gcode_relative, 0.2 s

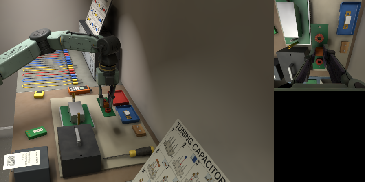R 721 -55 158, -2 0 -100, 100 0 -2, 21. Base. Camera 473 -1078 750, 31 84 -45, 95 -31 7

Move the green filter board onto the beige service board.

G91 G1 X17.9 Y-13.7 Z-33.1 A0.0 B0.0 C0.0 S0.0
